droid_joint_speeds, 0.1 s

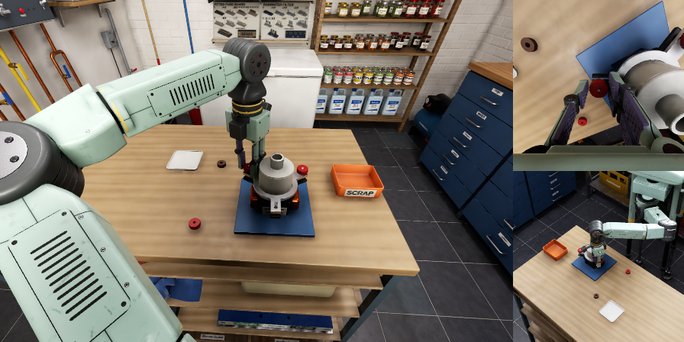R joints -44 113 78 101 65 96 -16, 689 -93 106, 0 0 -100, -71 -71 0, 32. Torso joints 595. Base. Camera 239 -17 474, 75 -16 -65, -21 -98 0

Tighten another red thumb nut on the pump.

[-0.03, -0.01, -0.02, 0.06, 0.00, -0.03, -2.32, 0.74, 0.002, 0.000, 0.000, 0.00]
